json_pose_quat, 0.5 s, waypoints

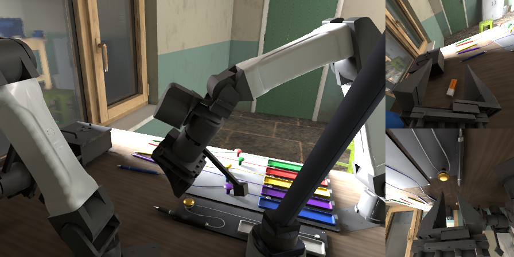R 171 135 62, 36 37 -86, -80 59 -8, 28. L 290 382 132, 78 -62 -12, -57 -63 -53, 75. Camera -295 248 405, 89 -26 -38, -26 -96 3
{"right": {"position": [0.171, 0.135, 0.062], "rotation": [0.255, -0.444, 0.855, 0.086], "gripper": 0.028}, "left": {"position": [0.290, 0.382, 0.132], "rotation": [0.036, 0.611, -0.431, 0.663], "gripper": 0.075}}

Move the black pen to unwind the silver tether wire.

{"right": {"position": [0.151, 0.146, 0.025], "rotation": [0.250, -0.432, 0.862, 0.090]}}
